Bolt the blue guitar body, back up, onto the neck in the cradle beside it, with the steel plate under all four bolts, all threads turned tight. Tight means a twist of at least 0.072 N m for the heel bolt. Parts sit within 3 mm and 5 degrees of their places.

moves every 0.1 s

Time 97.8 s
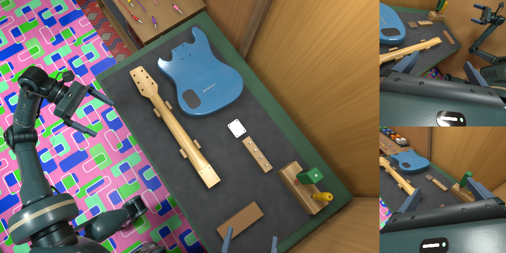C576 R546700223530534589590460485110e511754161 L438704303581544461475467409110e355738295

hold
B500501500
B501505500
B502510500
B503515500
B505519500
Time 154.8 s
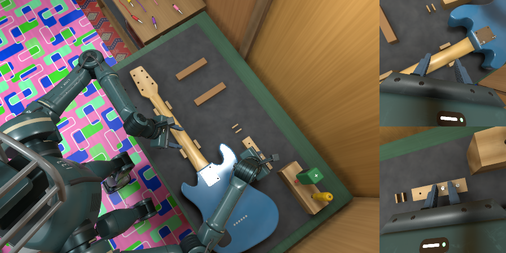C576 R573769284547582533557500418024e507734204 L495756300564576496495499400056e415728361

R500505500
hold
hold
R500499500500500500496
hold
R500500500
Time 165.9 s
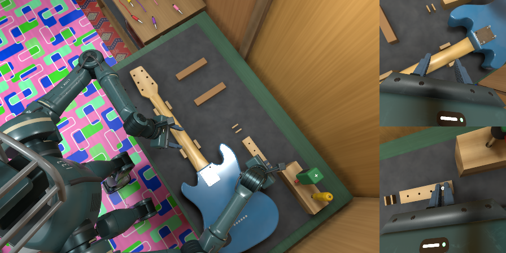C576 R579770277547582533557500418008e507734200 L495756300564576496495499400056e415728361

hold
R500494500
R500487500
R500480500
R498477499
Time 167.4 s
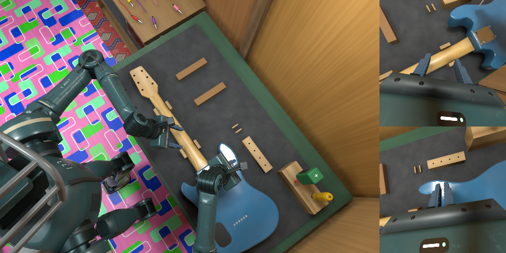C576 R543748275548582533557500418008e508730187 L495756300564576496495499400056e415728361

R455504503
R464506499
R475508495
R483508493
R492505495
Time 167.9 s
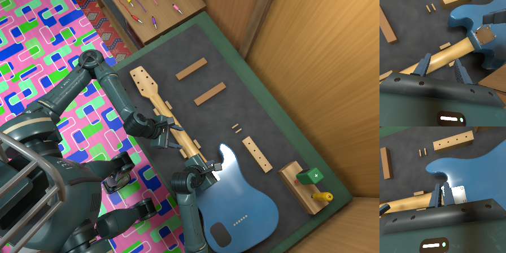C576 R524751274547582533557500418008e507733186 L495756300564576496495499400056e415728361

R497502499
hold
hold
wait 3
R500501500
R500502500
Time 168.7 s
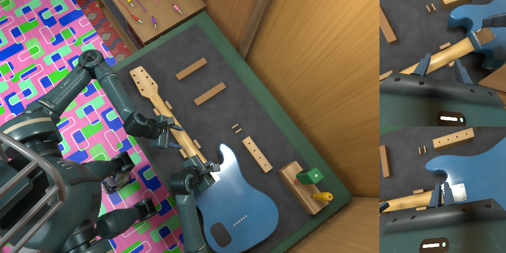C576 R523751274547582532557500418008e507733186 L495756300564576496495499400056e415728361

R500503499
R501503498
R501503499
R500503500
R500504500
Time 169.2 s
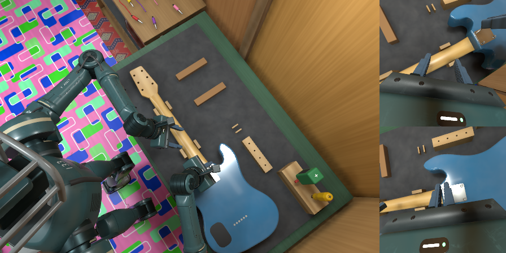C576 R523753273547582532557500418008e507734185 L495756300564576496495499400056e415728361

R500504500
hold
hold
hold
R500505500
R500511500
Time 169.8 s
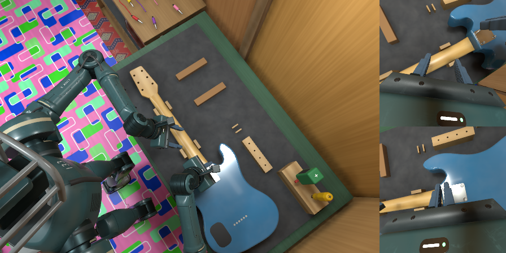C576 R523755273547582533557500418008e506734185 L495756300564576496495499400056e415728361

R500514500
R500513500
R499508500
hold
R500500500
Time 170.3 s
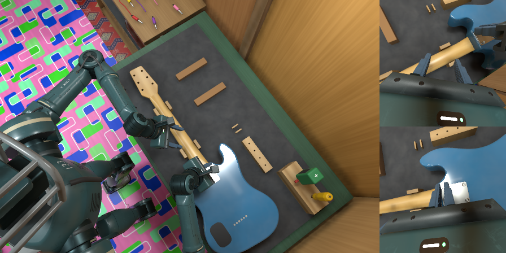C576 R523760273547582532557500418008e505737184 L495756300564576496495499400056e415728361

hold
hold
R500500500500500500516
hold
hold
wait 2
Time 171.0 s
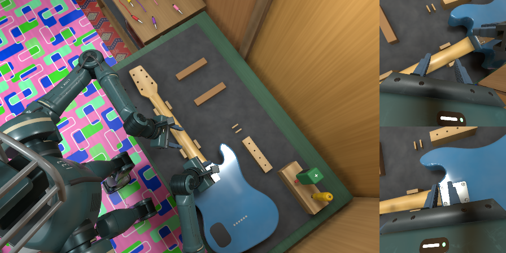C576 R523760273547582532557500418024e505737184 L495756300564576496495499400056e415728361

hold
hold
hold
hold
hold
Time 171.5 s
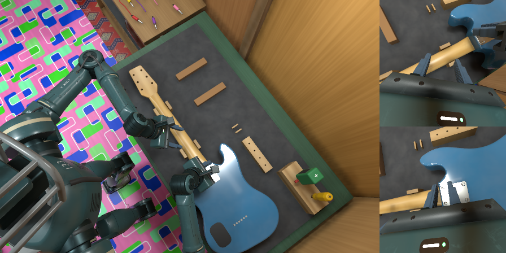C576 R523760273547582532557500418024e505737184 L495756300564576496495499400056e415728361

hold
hold
hold
R502489500500500499500
R507478499501500498540
R523474496503500496540
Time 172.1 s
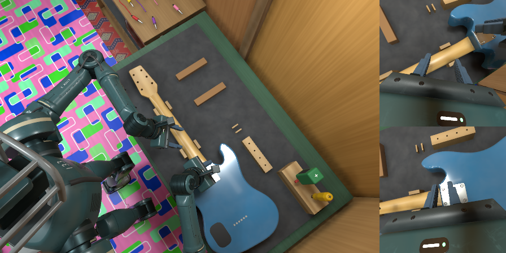C576 R524755273548581533557500418026e506735184 L495756300564576496495499400056e415728361

R541476492503500495540
R552479489504500495533
R555481489504500495500
R555483488504500494500
R554483488503500494500
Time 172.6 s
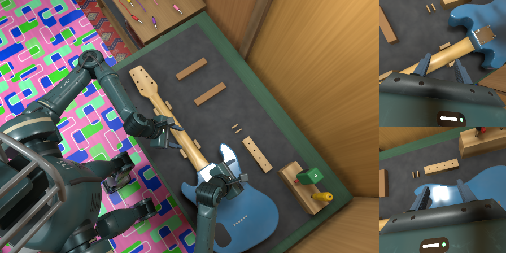C576 R549745268555574538557500418069e506730178 L495756300564576496495499400056e415728361

R555483488503500495500
R555482489504500495500
R554483489504500494500
R554483489504500494500
R554483489504500494500
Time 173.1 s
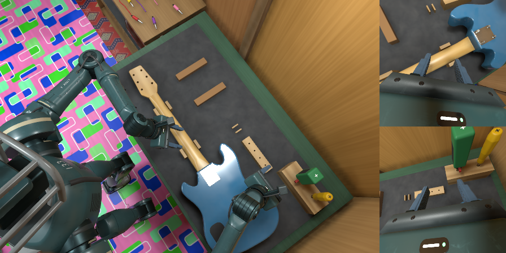C576 R578736262561566543557500418069e507726180 L495756300564576496495499400056e415728361

R552483490504500495500
R542486492503500496500
R529491494502500497500
R515496497
R505498500
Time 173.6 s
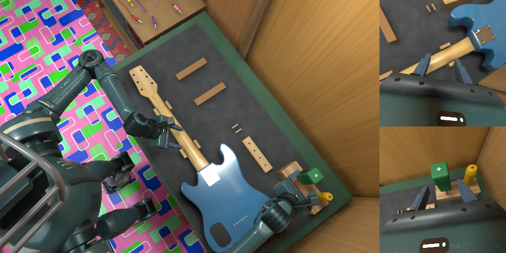C576 R597730258565561546557500418069e509722186 L495756300564576496495499400056e415728361

hold
hold
hold
hold
R493496496498501502500
